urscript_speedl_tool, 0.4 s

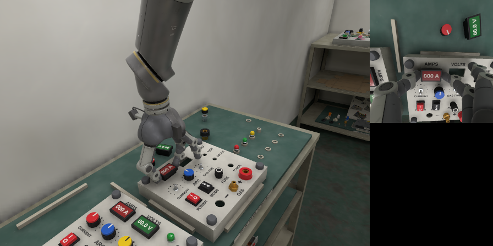R -69 420 533, 3 100 5, 66 -6 75, 50, tips 0 -38 176, 30 95 176, 0 35 178, -30 94 176. Base. Camera 501, -2 48 88, 100 5 0

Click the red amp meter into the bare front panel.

speedl(in_tool([0.000, 0.000, 0.001, 0.00, 0.00, 0.00]), a=5)
rq_move(158)
set_thumb([0.000, -0.011, 0.000])
set_index([0.000, 0.005, -0.003])
set_middle([0.000, 0.012, -0.002])
set_ring([0.000, 0.005, -0.002])
set_base([0.000, 0.000, 0.000])
